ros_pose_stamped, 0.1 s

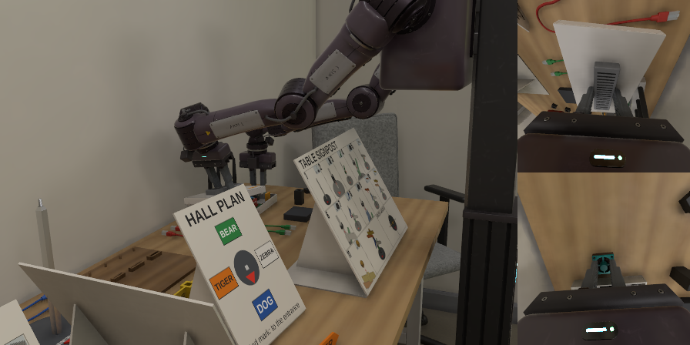R 607 -209 26, 0 0 -100, -100 -8 0, 21. L 562 70 112, -18 -31 -93, 98 -16 -14, 35. Base. Camera -179 1246 484, 46 -86 -24, -88 -47 -3
right_pose: {position: {x: 0.6066, y: -0.2095, z: 0.0261}, orientation: {x: -0.735, y: 0.678, z: 0.000, w: 0.000}}
right_gripper: {position: 0.0209}
left_pose: {position: {x: 0.5622, y: 0.0703, z: 0.1116}, orientation: {x: 0.741, y: 0.646, z: -0.175, w: 0.059}}
left_gripper: {position: 0.0354}
base: {forward: 0.0000, left: 0.0000, turn_left: 0.000}

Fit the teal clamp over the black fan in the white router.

right_pose: {position: {x: 0.6065, y: -0.2093, z: 0.0262}, orientation: {x: -0.735, y: 0.678, z: 0.001, w: 0.000}}
right_gripper: {position: 0.0000}
left_pose: {position: {x: 0.5622, y: 0.0705, z: 0.1120}, orientation: {x: 0.741, y: 0.646, z: -0.175, w: 0.059}}
left_gripper: {position: 0.0000}
base: {forward: -0.0001, left: 0.0002, turn_left: 0.000}
